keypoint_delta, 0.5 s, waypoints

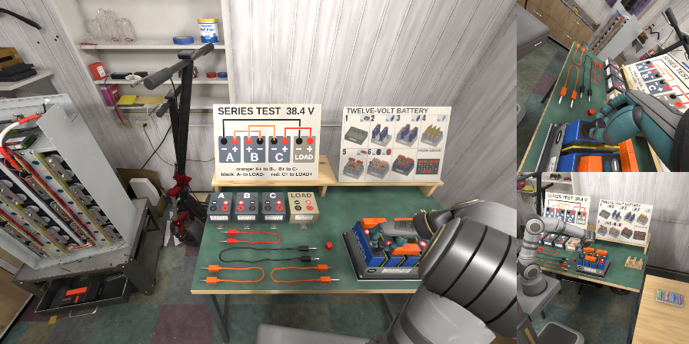R 345 539 313, -3 100 1, -87 -3 50, 14, tips 13 25 104, 18 51 105, 4 52 105. Base. Camera 689, 0 65 76, 100 0 0

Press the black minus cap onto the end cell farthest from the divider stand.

R500513499486500507511501493t501511497i499495499m500494498
